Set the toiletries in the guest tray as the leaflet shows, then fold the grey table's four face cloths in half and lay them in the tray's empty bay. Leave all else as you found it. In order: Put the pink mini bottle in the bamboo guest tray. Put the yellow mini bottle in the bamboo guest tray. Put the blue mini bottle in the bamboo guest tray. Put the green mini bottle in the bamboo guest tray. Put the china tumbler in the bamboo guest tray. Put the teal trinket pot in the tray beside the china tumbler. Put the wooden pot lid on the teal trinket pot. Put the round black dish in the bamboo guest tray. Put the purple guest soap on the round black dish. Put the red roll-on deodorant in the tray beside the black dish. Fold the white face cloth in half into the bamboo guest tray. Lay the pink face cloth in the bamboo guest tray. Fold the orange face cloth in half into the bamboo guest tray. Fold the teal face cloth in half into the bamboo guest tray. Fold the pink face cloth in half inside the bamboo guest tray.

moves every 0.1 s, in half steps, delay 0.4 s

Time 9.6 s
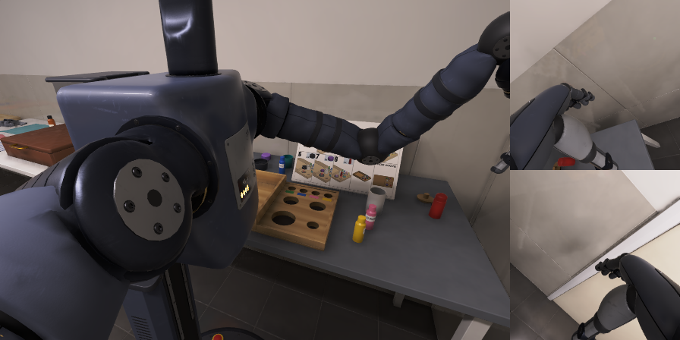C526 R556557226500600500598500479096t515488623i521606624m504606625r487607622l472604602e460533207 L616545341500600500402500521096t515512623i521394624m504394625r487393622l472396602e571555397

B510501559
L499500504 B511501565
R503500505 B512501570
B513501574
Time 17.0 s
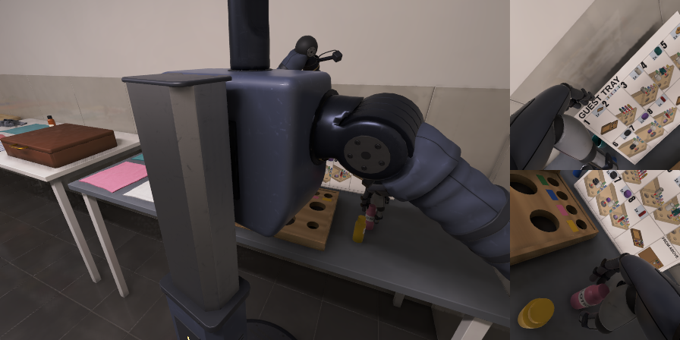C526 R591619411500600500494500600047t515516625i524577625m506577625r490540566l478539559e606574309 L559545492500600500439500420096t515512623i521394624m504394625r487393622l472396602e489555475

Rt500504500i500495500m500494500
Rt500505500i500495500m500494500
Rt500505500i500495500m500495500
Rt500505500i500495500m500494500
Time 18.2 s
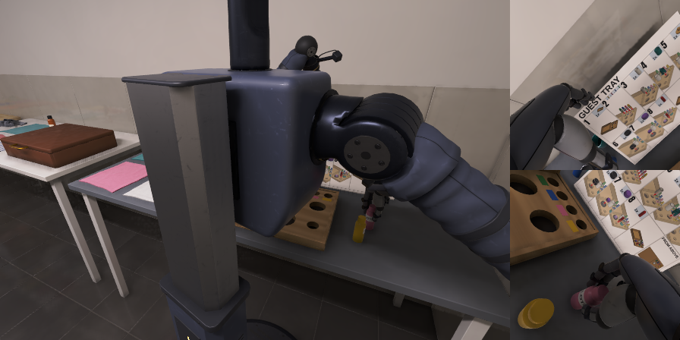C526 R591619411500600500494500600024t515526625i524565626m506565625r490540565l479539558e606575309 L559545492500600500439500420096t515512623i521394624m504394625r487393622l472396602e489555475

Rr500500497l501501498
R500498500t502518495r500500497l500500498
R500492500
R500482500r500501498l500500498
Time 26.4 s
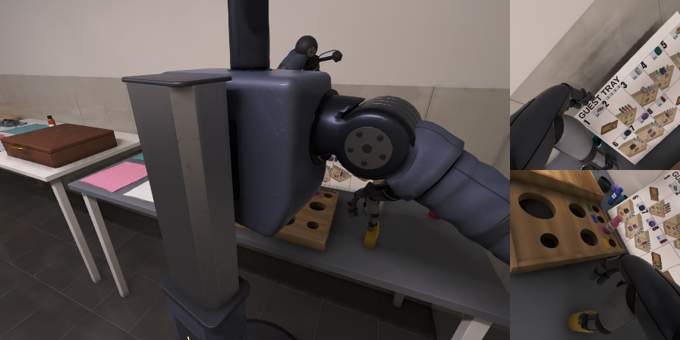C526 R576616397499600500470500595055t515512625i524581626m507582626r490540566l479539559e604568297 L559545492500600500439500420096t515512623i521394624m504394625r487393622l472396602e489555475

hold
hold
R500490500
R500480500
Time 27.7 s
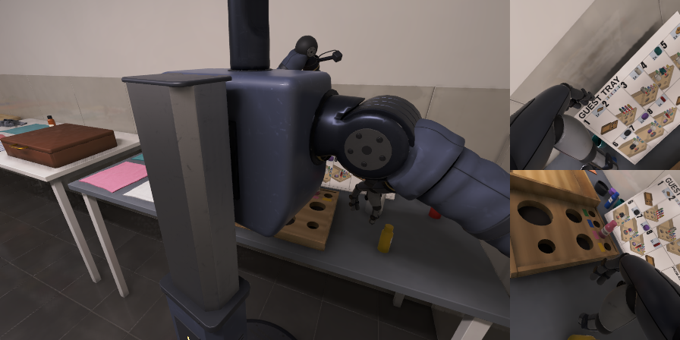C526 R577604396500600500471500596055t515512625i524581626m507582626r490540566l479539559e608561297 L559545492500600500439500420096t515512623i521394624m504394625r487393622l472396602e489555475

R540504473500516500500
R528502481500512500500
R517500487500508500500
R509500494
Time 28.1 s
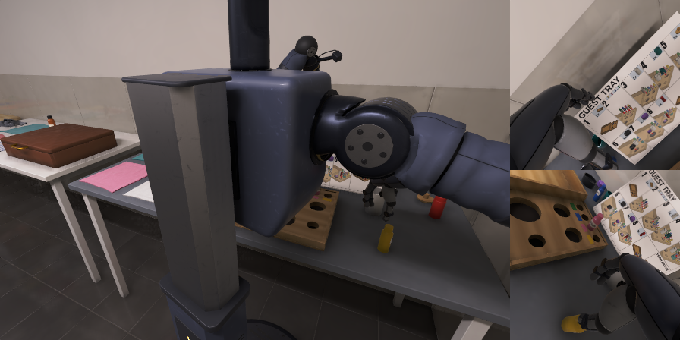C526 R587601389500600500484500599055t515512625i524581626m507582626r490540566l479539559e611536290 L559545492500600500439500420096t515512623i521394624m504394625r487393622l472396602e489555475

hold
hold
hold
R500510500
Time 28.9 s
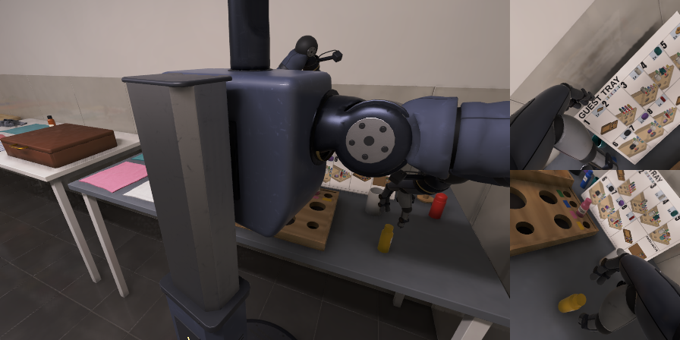C526 R591602386500600500490500600055t515512625i524581626m507582626r490540566l479539559e612520292 L559545492500600500439500420096t515512623i521394624m504394625r487393622l472396602e489555475

R500552500
R498542500
R500528500
R500514502
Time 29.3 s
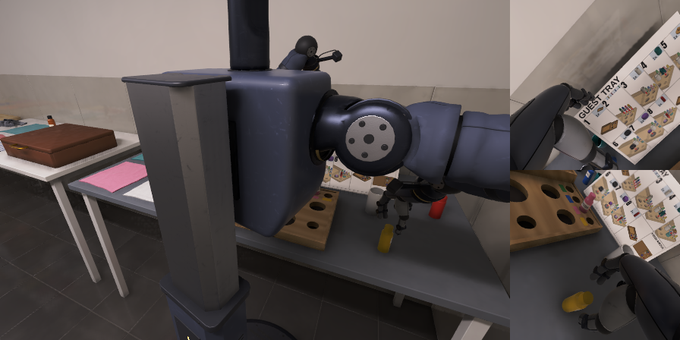C526 R591612386500600500490500600055t515512625i524581626m507582626r490540566l479539559e611534290 L559545492500600500439500420096t515512623i521394624m504394625r487393622l472396602e489555475

hold
hold
hold
Rt500505500i500495500m500494500
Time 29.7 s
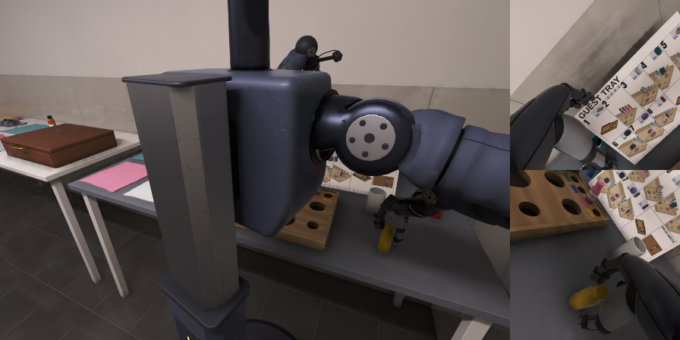C526 R591618386500600500490500600055t515512625i524581626m507582626r490540566l479539559e609543289 L559545492500600500439500420096t515512623i521394624m504394625r487393622l472396602e489555475

hold
Ri500494500m500494500
Rt500504500i500494500m500494500
Rt500504500i500494500m500494500
Rt500504500i500494500m500494500
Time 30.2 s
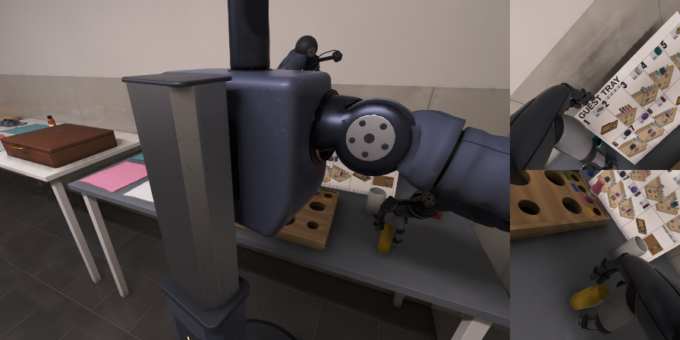C526 R591619386500600500490500600050t515514625i524579626m507579626r490540566l479539559e609543289 L559545492500600500439500420096t515512623i521394624m504394625r487393622l472396602e489555475

Rt500505500i500494500m500494500
Rt500505500i500494500m500494500
Rt500506500i500494500m500494500
Rt500506500i500493500m500494500
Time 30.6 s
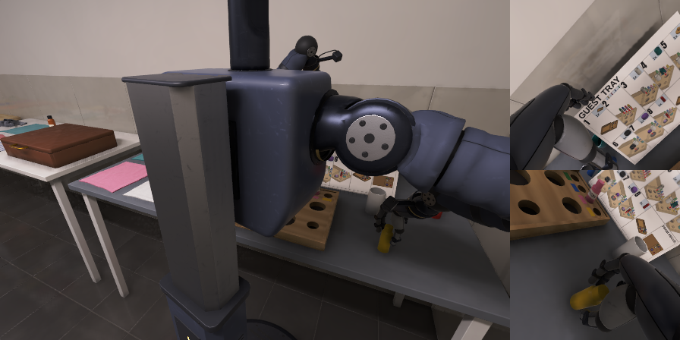C526 R591619386500600500490500600038t515519625i524572626m507572626r490540566l479539559e609543289 L559545492500600500439500420096t515512623i521394624m504394625r487393622l472396602e489555475

Rt500501499i500496499m500494499
Rt500506499i499497499m500497499
Rt501514496i499495498m499495497r500501498l500500498
Rt502521495i498493498m499494497r500500497
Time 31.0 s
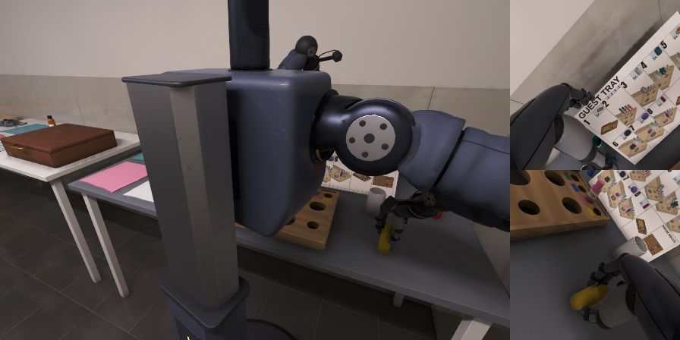C526 R591619386500600500490500600026t515524625i524565626m507565626r490540566l479539559e609543289 L559545492500600500439500420096t515512623i521394624m504394625r487393622l472396602e489555475

Rt502520494i499492497m499492496l501500497
Ri498490497r500500497
Rt501518495r500500497l501501498
Rl500500498
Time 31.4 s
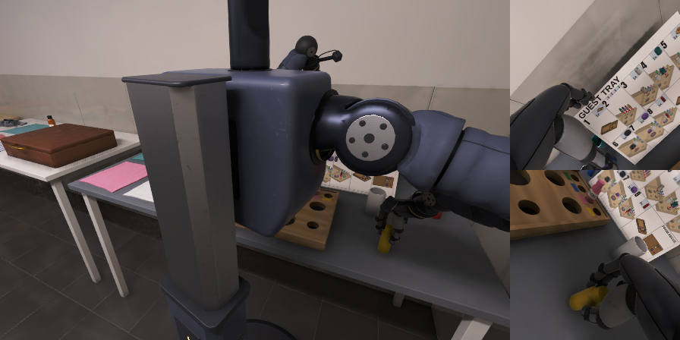C526 R591619386500600500490500600024t515525625i524564626m506563626r490540565l479539558e609543289 L559545492500600500439500420096t515512623i521394624m504394625r487393622l472396602e489555475

Rr500500497l500500498
R500494500
R500484500r500501497l500501498
R500472500
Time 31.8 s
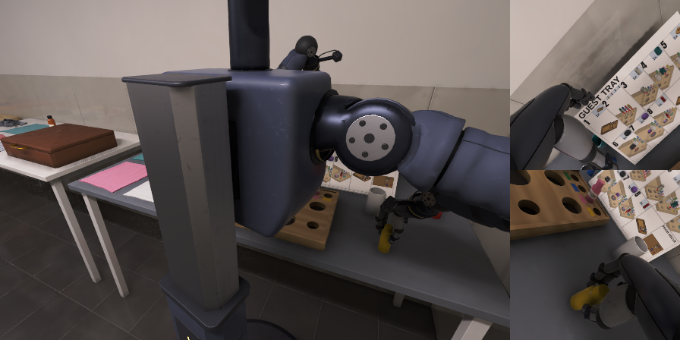C526 R591619386500600500490500600023t515526624i524564626m506563625r490540561l479540555e609543289 L559545492500600500439500420096t515512623i521394624m504394625r487393622l472396602e489555475

R500458500
R497446504r500501498l500501498
R494442511500502500500
R491450527500504500500
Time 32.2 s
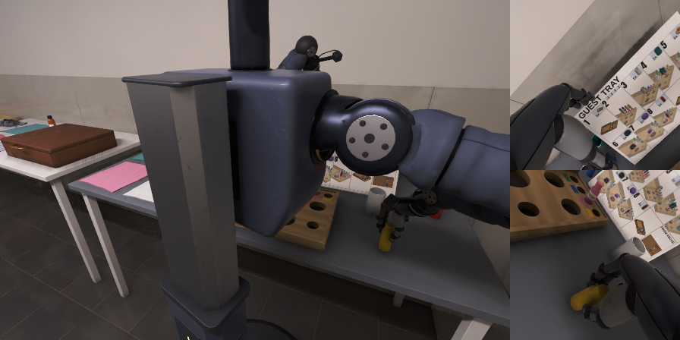C526 R591616386500600500490500600023t515526624i524564626m506563625r490541558l479540553e610540289 L559545492500600500439500420096t515512623i521394624m504394625r487393622l472396602e489555475

R487468540500504500500r499502499
R481482549502504500500
R476490565502506500500
R472496578500506500500
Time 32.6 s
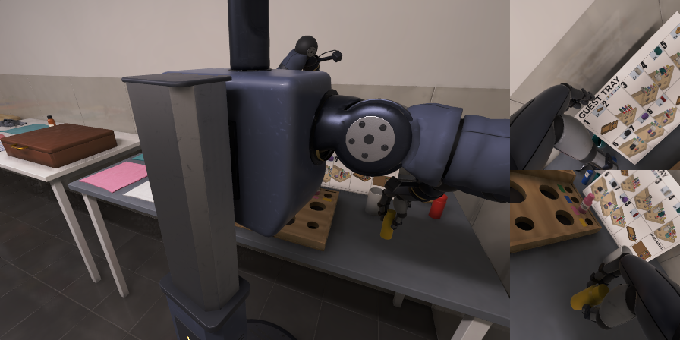C526 R590604389501600500492500600023t515526624i524564626m506563625r490541556l478541551e611535290 L559545492500600500439500420096t515512623i521394624m504394625r487393622l472396602e489555475

R470498588500506500500
R468498588500508500500
R468498586500508500500
R468498584502508498500
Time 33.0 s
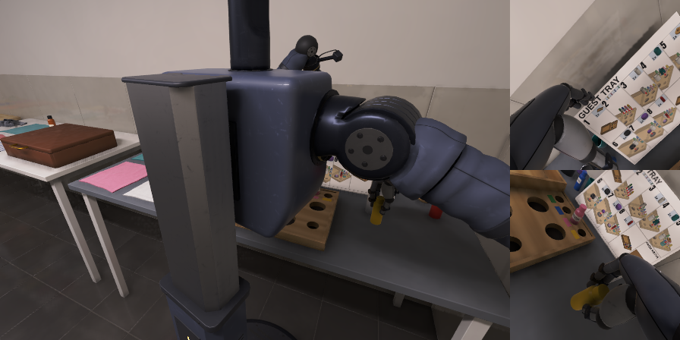C526 R584602404500600501496499600023t515526624i524564626m506563625r490543556l478542551e607567301 L559545492500600500439500420096t515512623i521394624m504394625r487393622l472396602e489555475

R470498584502508498500
R468500584502508500500
R468500586502508500500
R470498584502508500500
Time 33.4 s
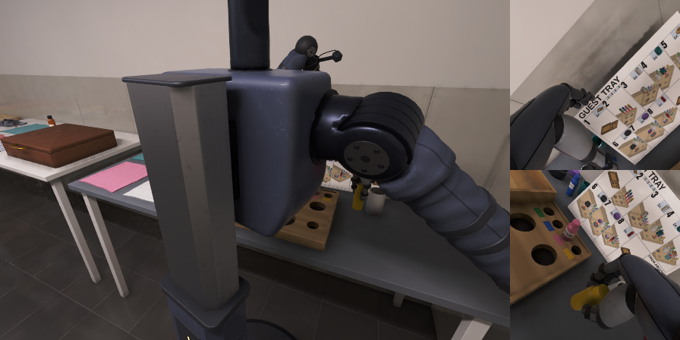C526 R579602421500600501501499600023t515526624i524564626m506563625r490543556l478542551e604583326 L559545492500600500439500420096t515512623i521394624m504394625r487393622l472396602e489555475

R474498577500508498500
R476502567500506498500
R481510549502504500500t500518495
R486520532
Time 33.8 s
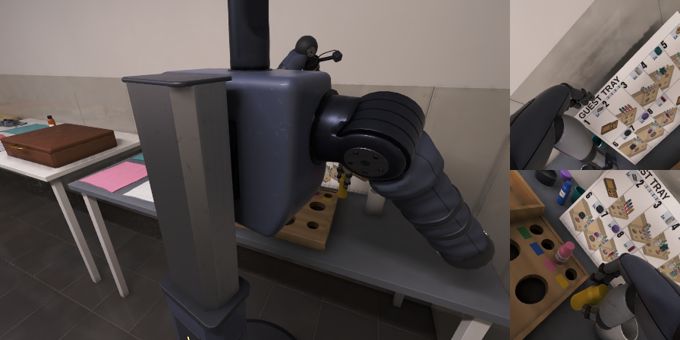C526 R572602439500600501507499600023t515526624i524564626m506563625r490543556l478542551e599589347 L559545492500600500439500420096t515512623i521394624m504394625r487393622l472396602e489555475

R492526519502502500500
R496530509
R499528504
R500524500
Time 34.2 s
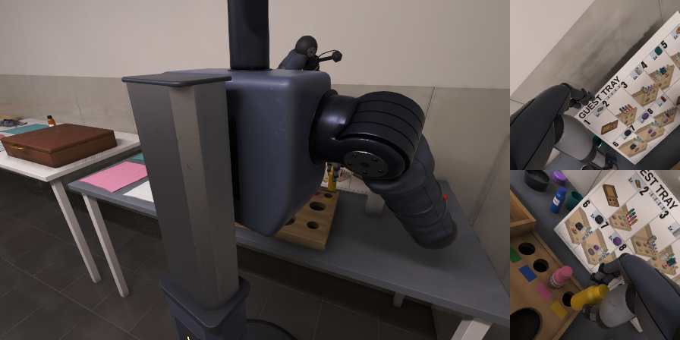C526 R568605451500600501511499599023t514526624i524564626m506563625r490543556l478542551e594590358 L559545492500600500439500420096t515512623i521394624m504394625r487393622l472396602e489555475

R500514498
hold
hold
R498500500
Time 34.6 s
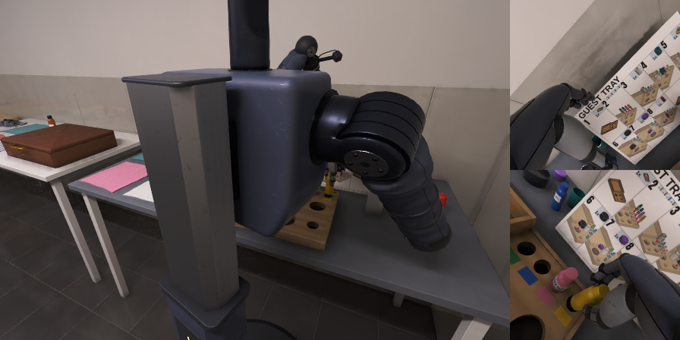C526 R568610452500600502511498599023t514526624i524564626m506563625r490543556l478542551e592592357 L559545492500600500439500420096t515512623i521394624m504394625r487393622l472396602e489555475

R498502500
R498506500
R498512500
R500514500
R500514500
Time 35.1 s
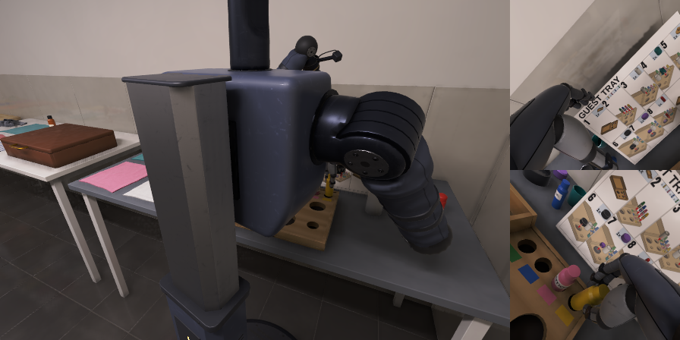C526 R567611451500600502511498599023t514526624i524564626m506563625r490543556l478542551e592592357 L559545492500600500439500420096t515512623i521394624m504394625r487393622l472396602e489555475

R500514500
R500514500
R500514500
R500512498
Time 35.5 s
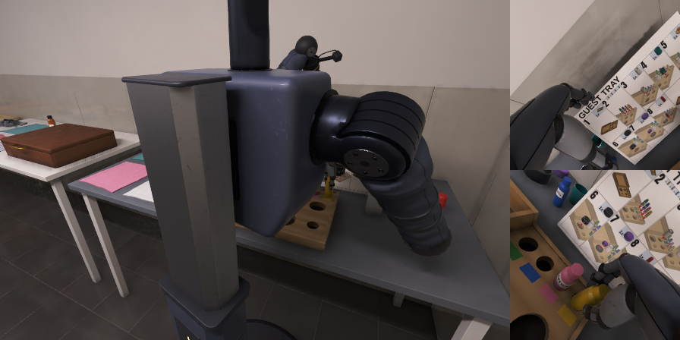C526 R567614451500600502511498599023t514526624i524564626m506563625r490543556l478542551e592593356 L559545492500600500439500420096t515512623i521394624m504394625r487393622l472396602e489555475

hold
R498502500
hold
hold
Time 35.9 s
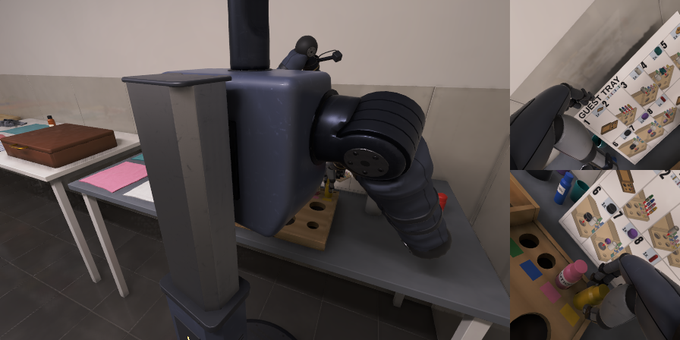C526 R567617451500600502511498599023t514526624i524564626m506563625r490543556l478542551e591594355 L559545492500600500439500420096t515512623i521394624m504394625r487393622l472396602e489555475

R500500500t502513497i499492498m500493498
Rt501505499i500497499m500498499
Rt500499500i500501500m500501500
Rt500498500i500502500m500502500
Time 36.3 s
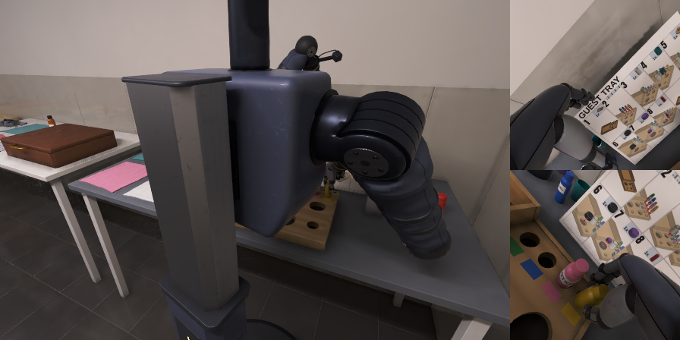C526 R567617451500600502511498599023t514526624i524564626m506564625r490543556l478542551e591594354 L559545492500600500439500420096t515512623i521394624m504394625r487393622l472396602e489555475

Rt500497500i500504500m500503500
Rt500496500i500504500m500504500
Rt501489500i500513500m500513500r500498504l500499504
Rt501489500i500514500m500514500r500499504l500499503
Rt501492500r500498507l501498506
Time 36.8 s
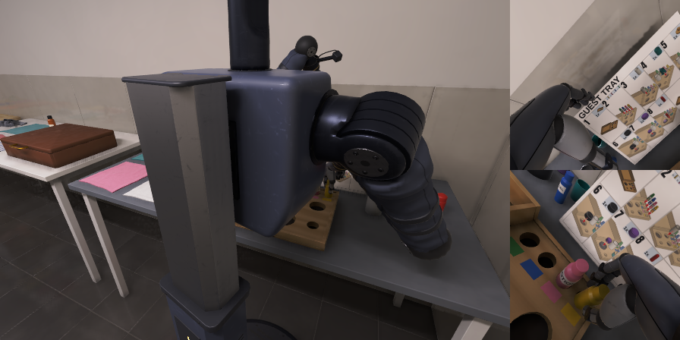C526 R567617451500600502511498599028t514524624i524566626m506566626r490543556l478542551e591594354 L559545492500600500439500420096t515512623i521394624m504394625r487393622l472396602e489555475

Rm501505500l500500503
Rr500500504l500500503
Rr500500502l500500502
Rr500500502
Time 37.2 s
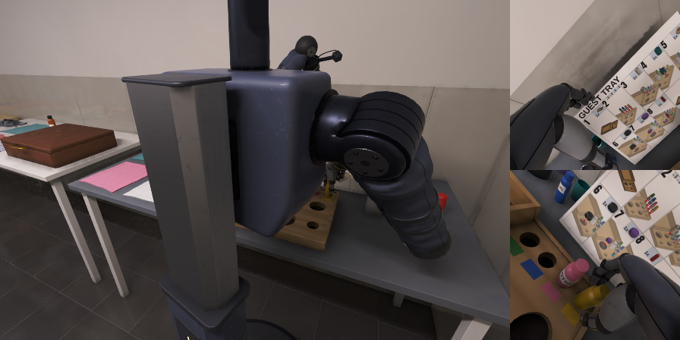C526 R567617451500600502511498599052t515513624i524580626m506580626r490541560l478540554e591594354 L559545492500600500439500420096t515512623i521394624m504394625r487393622l472396602e489555475

hold
Rr500500502l501500501
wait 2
R500490500l500499501
R500478500
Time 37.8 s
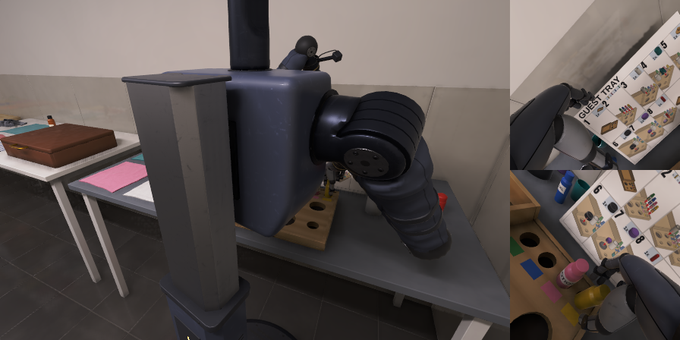C526 R567617451500600502511498599055t515512624i524582626m507581626r490541566l479540559e591594354 L559545492500600500439500420096t515512623i521394624m504394625r487393622l472396602e489555475

R500460500
R500448500
R500438500
R505434497500502500500
R518438491500504500500
